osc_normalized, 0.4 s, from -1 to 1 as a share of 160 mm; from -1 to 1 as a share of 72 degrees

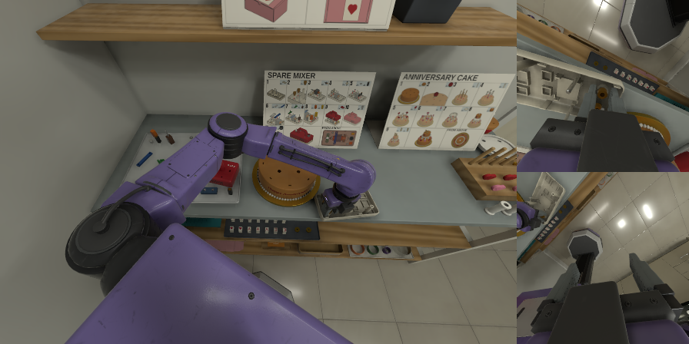R 341 -320 375, 0 0 -100, 0 -100 0, 94. L 458 -40 29, 0 0 -100, -70 71 0, 26. Base. Head 31 55. Camera 112 37 624, 49 29 -82, 52 -86 0

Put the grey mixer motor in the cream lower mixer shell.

[0.000, 0.000, 0.000, 0.000, 0.000, 0.000, -1.00, 0.001, -0.001, 0.067, 0.000, 0.000, 0.000, 0.35, 0.000, 0.000, 0.000, 0.000, 0.000]
